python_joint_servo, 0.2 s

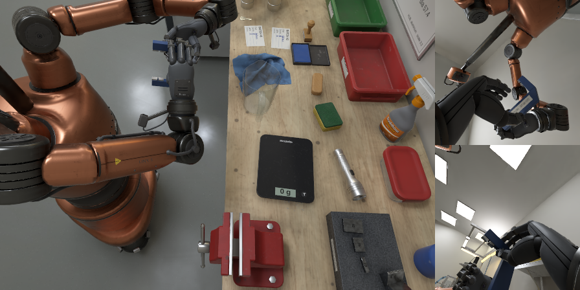R joints 26 47 33 95 -98 -88 61, 471 -20 383, -21 98 1, 21 4 98, 13, tips 13 27 104, 19 52 105, 3 53 105, -10 48 102. L joints 36 85 96 70 -11 92 -150, 478 29 311, 5 -99 -10, 98 7 -20, 48, tips 13 -9 104, 17 -70 105, 3 -70 105, -10 -71 102. Torso joints 177. Camera 590 -508 822, -2 50 -87, 100 4 0
right.servo_j([0.453, 0.815, 0.574, 1.662, -1.708, -1.534, 1.061])
right.gripper.move(0.013)
right.move_thumb(0.013, 0.027, 0.104)
right.move_index(0.019, 0.052, 0.105)
right.move_middle(0.003, 0.053, 0.105)
right.move_ring(-0.010, 0.048, 0.102)
left.servo_j([0.632, 1.480, 1.667, 1.216, -0.198, 1.613, -2.610])
left.gripper.move(0.048)
left.move_thumb(0.013, -0.009, 0.104)
left.move_index(0.017, -0.070, 0.105)
left.move_middle(0.003, -0.070, 0.105)
left.move_ring(-0.010, -0.071, 0.102)
torso.move(0.177)

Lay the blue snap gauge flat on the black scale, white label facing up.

right.servo_j([0.453, 0.813, 0.574, 1.663, -1.707, -1.535, 1.062])
right.gripper.move(0.000)
right.move_thumb(0.017, 0.062, 0.084)
right.move_index(0.016, 0.030, 0.095)
right.move_middle(0.004, 0.042, 0.100)
right.move_ring(-0.010, 0.045, 0.101)
left.servo_j([0.594, 1.485, 1.659, 1.197, -0.201, 1.602, -2.613])
left.gripper.move(0.036)
left.move_thumb(0.013, -0.020, 0.103)
left.move_index(0.017, -0.064, 0.105)
left.move_middle(0.003, -0.067, 0.104)
left.move_ring(-0.011, -0.066, 0.102)
